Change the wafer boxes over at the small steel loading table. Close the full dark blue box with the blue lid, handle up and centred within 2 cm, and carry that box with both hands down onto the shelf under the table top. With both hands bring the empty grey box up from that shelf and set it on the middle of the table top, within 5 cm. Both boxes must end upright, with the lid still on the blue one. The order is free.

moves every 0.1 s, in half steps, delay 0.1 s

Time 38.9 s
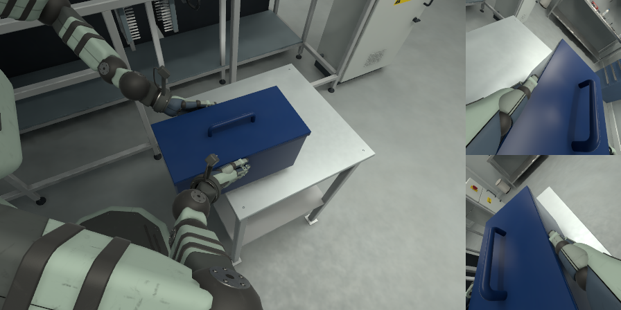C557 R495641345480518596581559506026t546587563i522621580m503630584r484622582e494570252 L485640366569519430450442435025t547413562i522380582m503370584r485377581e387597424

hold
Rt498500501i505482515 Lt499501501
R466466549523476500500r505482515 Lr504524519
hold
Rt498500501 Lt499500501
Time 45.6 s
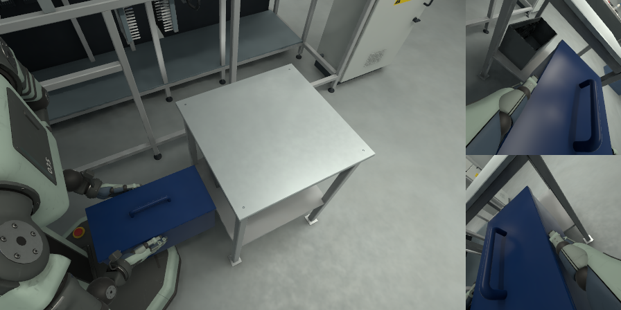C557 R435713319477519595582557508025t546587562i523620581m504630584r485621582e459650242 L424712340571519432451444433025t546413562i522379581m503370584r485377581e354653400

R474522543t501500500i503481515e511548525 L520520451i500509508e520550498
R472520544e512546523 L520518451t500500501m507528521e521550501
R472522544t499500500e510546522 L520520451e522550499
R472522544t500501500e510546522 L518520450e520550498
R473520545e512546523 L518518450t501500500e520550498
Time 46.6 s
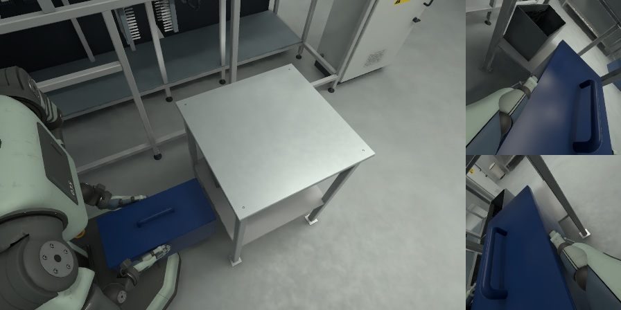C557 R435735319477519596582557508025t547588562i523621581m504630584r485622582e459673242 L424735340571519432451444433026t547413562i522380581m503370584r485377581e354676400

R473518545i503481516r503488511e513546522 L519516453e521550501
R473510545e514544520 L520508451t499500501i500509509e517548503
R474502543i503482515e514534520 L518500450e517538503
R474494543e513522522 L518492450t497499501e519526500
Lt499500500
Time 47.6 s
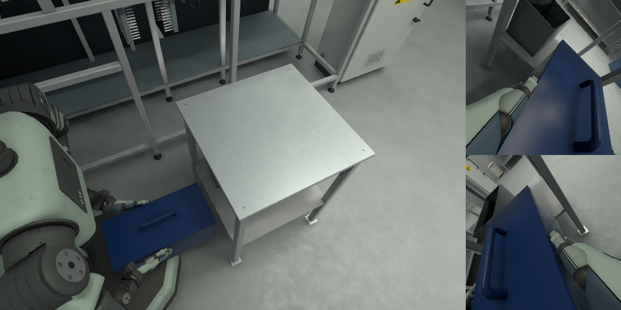C557 R435744319477519595582557508025t547588562i523621581m504630584r485622582e460684241 L424744340571519432451444433026t546413562i523379581m504370584r485377581e354687401

R485480549520480502500 L531478460
R498480557 L543478467
R513480568521482501500r503488511 L557478478486520485500
R523480574521484501500 L568478487t501500500i500509509
R530480578 L576478490486520485500
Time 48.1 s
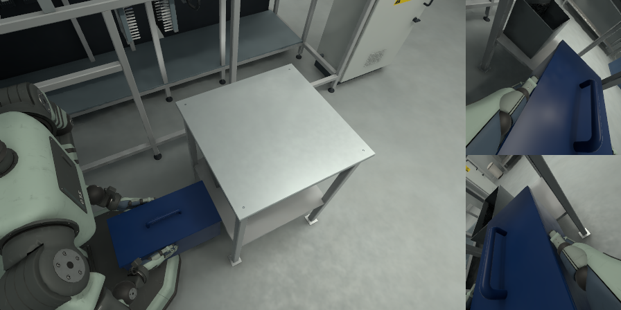C557 R441744323478519596582557507025t547588562i523620581m504630584r485622582e462683242 L430744344571519432451444434025t547413563i523380581m504370585r485377581e357686403

R536480580 L581478490485522486500t502500500m507529521
R541480580519482500500r503488510 L583478486t498499500e550500518
R542480578t500499501 L585478486t499500500
R543478579 L586478484486520485500
R545478580r503488511 L590476486
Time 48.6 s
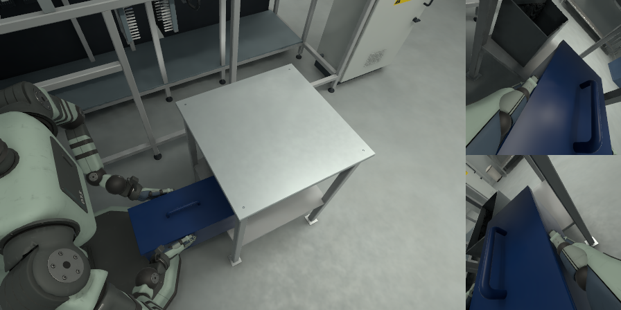C557 R457745332480519596582557506025t546588562i523620581m504630585r485621582e470680247 L447745353570519431450443435025t546413563i523380582m504370585r485377581e365685409

R544478582520482502500r503489510 L589476483
R544478582t499500501 L588476481m506529521
R542476581521480501500e522490541 L588474481486522485500t501500500e558504497
R544474582521480501500r503489511 L588472481i500509508
R541474583 L588474478t499500500r504527520
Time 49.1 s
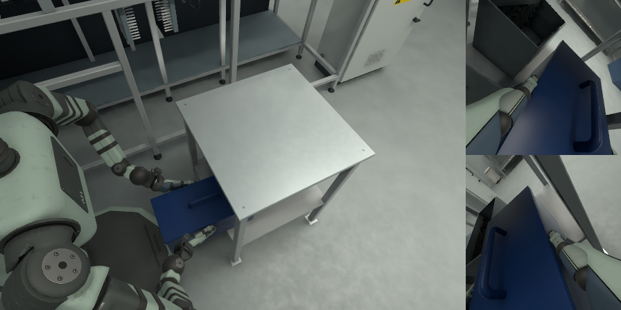C557 R475746341481518596582557505025t546587563i523620581m504630585r485621582e477675253 L466746363569519430449444435025t547413562i523380582m504370585r485377581e376683412

R539474584t501500500r503488511 L587474475t499500500
R531474581521480501500r503488511 L579472473483520485500
R518474576 L569472467t499500500i500509508
R502478567r503489510 L552480456486522485500t501500500
R489486561t501499500i503482516 L538488448t501500500i500509509
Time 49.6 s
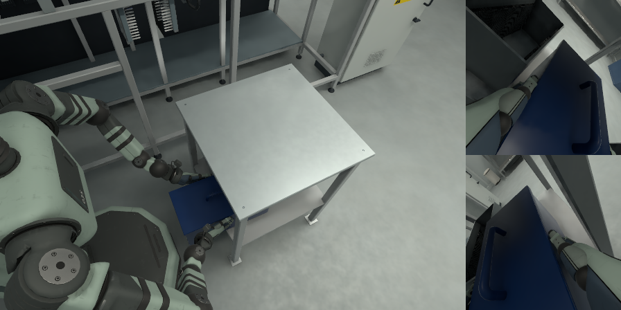C557 R490748349481518596582557505025t547587562i523620581m504630585r485621582e481673259 L481747371569518430449444435025t546413562i522380582m504371585r485377581e386682413

R478492557 L526492441
R471492553m506469522 L521492438483520485500
R469490552t500500501i503483515 L519490437i500508508
R468486553t503499501i503482516 L520488440
R469488552t499500500i502481516r502489510 L519486437
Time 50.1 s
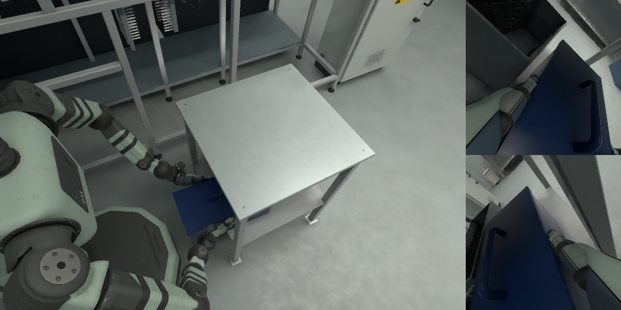C557 R492753350482519597582557505026t548587563i523621582m504630585r486621582e479676263 L483752371569518430449444435025t547413562i523380582m504370585r485378581e389684410

R468490551i501482515 L519488437t499500500i499508508
Rt498501500 L519488437i498508508m504529521r502527520
Rr499490509 Lt499500501i497508508
Rm502471520 Lt499500501
Rr498491508 Li496507507m502528520r500526519
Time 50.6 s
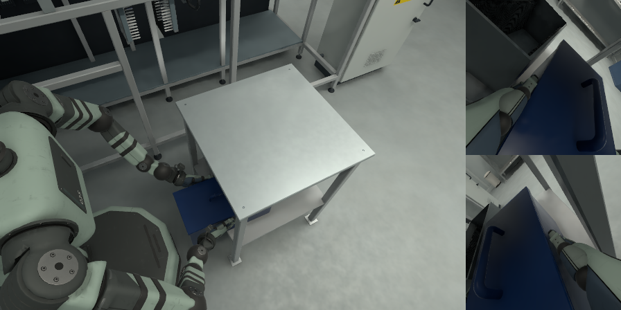C557 R492754350483519597583555504024t547587563i526619583m507628586r488620583e477678264 L483753372569519431449446434024t547413562i525381582m507372586r488379582e390685408

R468482551i498483513m501471520 L518482439i495506507
R475486538518482506500r497491508 L513486452483518490500i495506506m501527520r499526519
R484490523511488504500i497483513m500472520r496492507 L507490469488514493500i495506506e503506490
R491494507507492504500i497485511r496494506 L501494487493508496500t501500500i495505504m501526518r499524517
R496496495503494502500m500474517 L496494495495506497500i496502501m501526516r499521514
R492494498503494502500i497490507m500477514r498498502 L495492492495506497500i498499498m500521513
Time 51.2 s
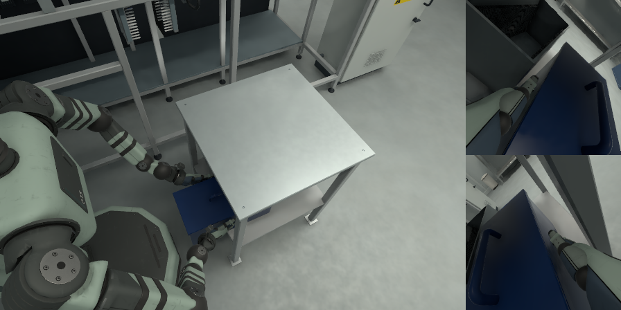C557 R494754349486521597584554500017t547587563i524613589m506622593r485615589e478677263 L482754374571522433451447431017t546413563i521387589m506379594r487386590e389686408

R491492504i497497502m499481511r501506495 Lt501500500i502493493m500516509r499511507
Ri497501500m499485508r501507493 L503492483t499500500i503492491m501511506r500506504
Ri498502498m500487507 Lt499500500i503493492m501510505r500504502
Ri499503498m500490506r501504496 Lt497499500i502496495m501507504
Ri499504497 Lt500500501m501506504r500501500
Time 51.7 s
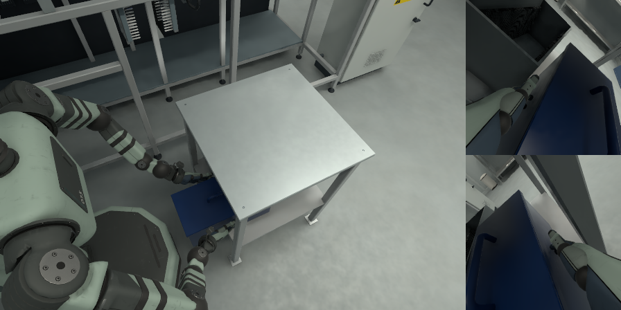C557 R494754347486522597584554500013t547587563i521608592m505617597r485619584e478677262 L481754375571522433451447431017t548413563i521383585m504386599r485392595e388685409

Ri500506496m499491506 Lt500499500m501505503r500499500
Ri501508493m499492505r500501499 Lt497498500m500504503r500499500
Ri502508493m499494504r500501498 Lt499499500m500503502r500499499
R492496505m499494504 L500494488m500503502r500499499
Ri501502497m498495504 Lt502500500m500502501r500499498
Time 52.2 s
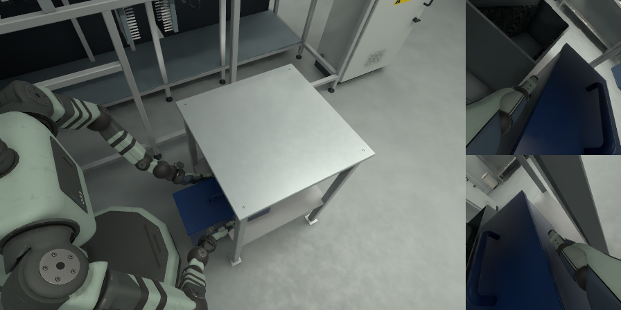C557 R494754348485521597584555501019t547587563i521618584m505620594r485622582e478677262 L482754374570521432450447432019t545412563i522382585m504381595r486387591e388685409

Ri501501498m498496503r500501499 Lt501500500m500501501r500499499
Rm498497502r500501499 Lt501500500m500501501r500498498
Rm498498502r500501498 Lt501500500m499500500r500498498
Ri500502498m498499501r500502498 Lr499497497
Rm498500500 Lm499500500r499496496
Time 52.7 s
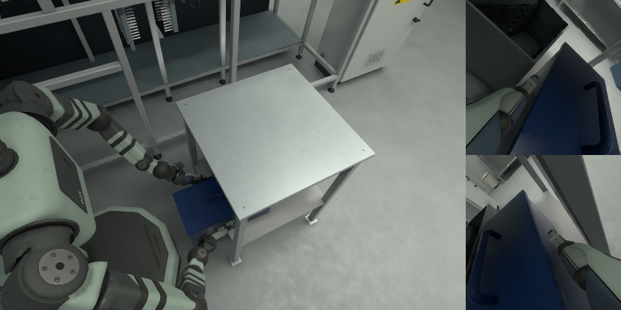C557 R493754348484520597584555502021t546587563i523619583m504622592r485622582e478677263 L482753373570520431449446433021t547413563i522382585m504377592r486383587e388685409

Ri500502497r500501498 Lt499500500i500501500m499499499r500496496
Rm498500500r500501498 Li500498497m499498498
R497498501m498501499 Lm499498498
Ri500501499m499501499r500501499 Lm499497497
Ri500502498m499502498r500502498 Lm500497497
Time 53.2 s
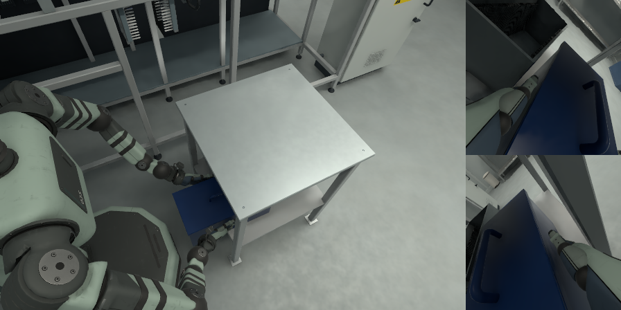C557 R493754348484520597583555503022t546587563i522619583m503625590r486621584e478677263 L482753373569519431449446434022t546413563i522382585m503374588r485379582e388685409

Ri500501498m500503497
Ri500502498m500504496r500502498
Ri500500499m501503497
R492498493502498501500m501501499 L489498498497502501500
R477496484505496503500i500499501m501500500 L471498494493508500500
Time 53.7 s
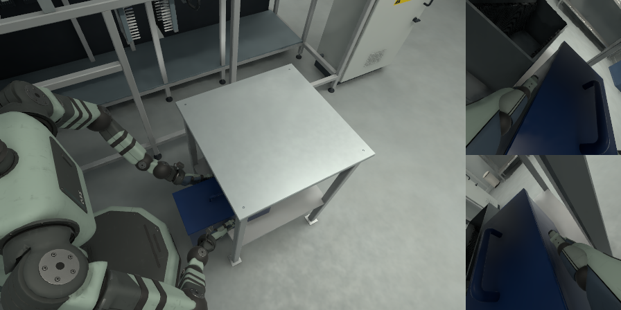C557 R493754348483519597583555503025t546587563i523621581m503629585r486622581e478677263 L482753373569519430448446434024t546413563i522382585m503371586r486379582e388685409

R460496474508496507500 L452500490491514499500
R451496466509494508500 L439500489489516498500
R440498460509492508500e483508466 L430502484487516499500
R436500459508494507500e478510466 L427504482489514498500
R426502460506498506500e475514471 L422504474494510499500
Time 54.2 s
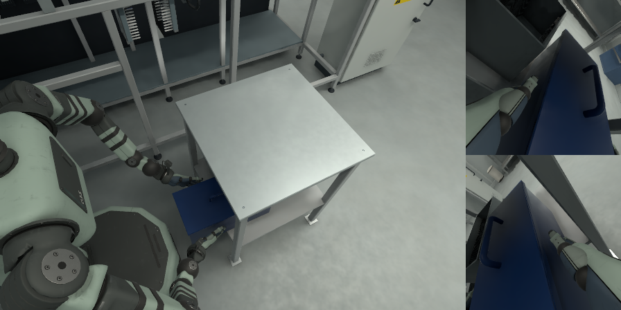C557 R480753340477512597580559512025t546587563i523620582m504629586r486622582e476678257 L467753369560512421441440446024t546413563i522382585m503371586r486379582e382683413

R416506457e471518474 L412508468i500501500
R409508453e464522474 L406510463i501498497
R408510452e459522475 L405510460
R408510455e457524479 L405510460
R408510455e453524481 L404510461i500497496
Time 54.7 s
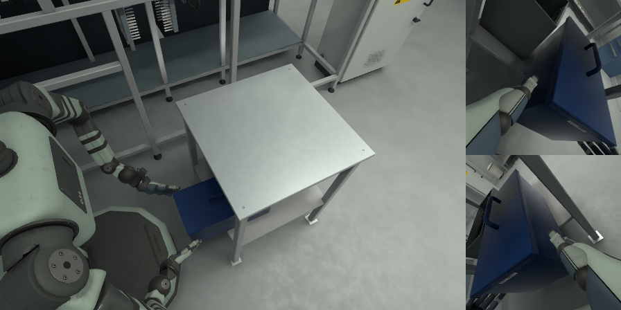C557 R458755328477510597579561513025t546587563i523620582m504629586r486622582e467683249 L443755360558510419439439449024t546413563i522382585m503371586r486379582e370683413

R416508466502498501500e453524488 L419510461
R429508490 L443510459
R447510522 L475510460
R462512547 L503510460
R475510562 L521510461
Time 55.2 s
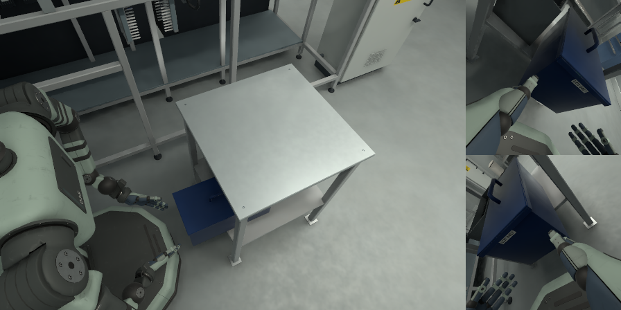C557 R439758326476509597578561514025t546587563i523620582m504629586r486622582e456689248 L428758350558510419439439449024t546413563i522382585m503371586r486379582e362685407

R480508565 L525510462
R488508556 L526508471e512516477
R507506539 L528506491e512510488
R524504526 L534504506i500501500e515504498
R534504518 L537504513i500498497
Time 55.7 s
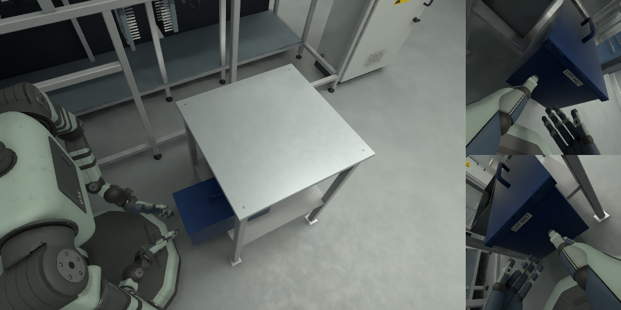C557 R437760340476509597578561514025t546587563i523620582m504629586r486622582e452694258 L435761343558510419439439449024t546413563i522382585m503371586r486379582e365690401

R540504515 L540502515
R555500517 L555500517
R567500517 L568498519i502496495
R578500521499500497500i502502498 L582496523i504495494
R581500520 L583496524i504495494
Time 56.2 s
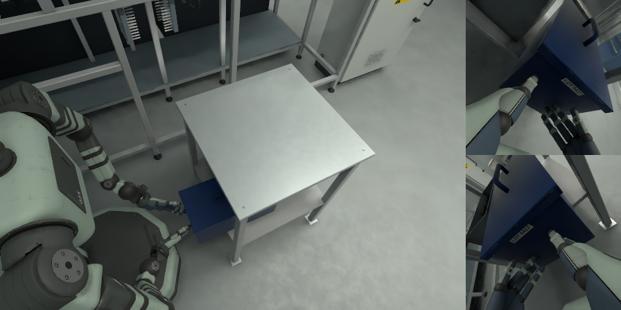C557 R451761345476509597578561514024t546587563i521619583m504629586r486622582e458691261 L449761347558510419440439449023t546413563i518383586m503371586r486379582e373690402

R581498520i502502497 L583496524i505495493
R581498520i503502497 L583496524
R580498522i503503497e522488511 L583496524i506496493e548502489
R580498522 L583496524i506496493e549502485
R579500519i503502497 L582496523i507497493
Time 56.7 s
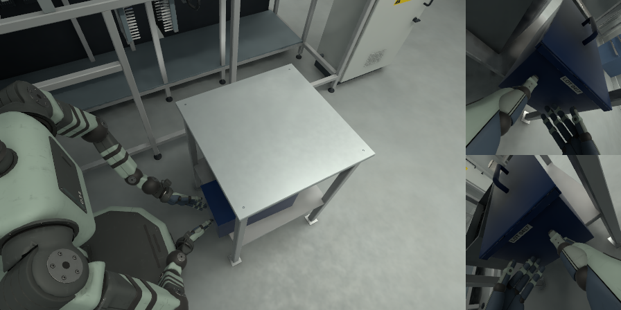C557 R472761350476509597578561514025t546587563i522620582m504629586r486622582e466687265 L470762353558510419439438449024t546413563i520381584m503371586r486379582e385691401

R580498522i503502497 L582496523i507497493
R578498521 L583496524i506500496
R572498520 L577494520i506499496
R558498516 L562494516
R538498511 L542496511i506498498
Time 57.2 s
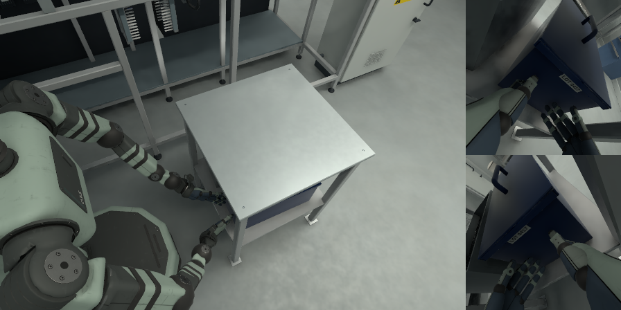C557 R492761356475509596578561514024t546587563i523619583m504629586r486622582e469685271 L490762358558510419440438449025t546413563i522380578m503371586r486379582e400690395

R519496504i502503495 L523494509501500498500
R504498500i502503495
Ri502503495 L503496502i504499499
Ri501503494 Li504499500
Ri501503494
Ri501503494
